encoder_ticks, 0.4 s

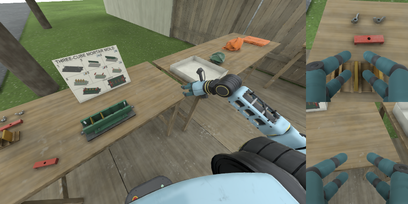R joints -30 58 36 133 58 -61 105, 471 -370 177, 76 11 -64, 14 -99 0, 30, tips 19 -23 131, 19 23 132, -19 23 131, -19 -23 131. L joints 44 57 -22 46 61 -48 81, 610 659 88, 66 22 -72, 32 -95 0, 18, tips 19 18 131, 19 -17 131, -19 -17 131, -19 18 131. Torso joints 703. Base. Camera 124 -28 562, 62 -24 -75, -36 -93 0
1703,2705,2460,3563,2711,1359,3241,30,19,-23,131,19,23,132,-19,23,131,-19,-23,131,2545,2693,1800,2576,2747,1505,2965,18,19,18,131,19,-17,131,-19,-17,131,-19,18,131,703,0,0,2048

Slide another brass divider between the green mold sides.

1703,2705,2460,3563,2711,1359,3241,30,19,-23,131,19,24,132,-19,24,131,-19,-24,131,2544,2672,1803,2536,2757,1530,2934,18,19,18,131,19,-16,131,-19,-18,131,-19,18,131,703,0,0,2048
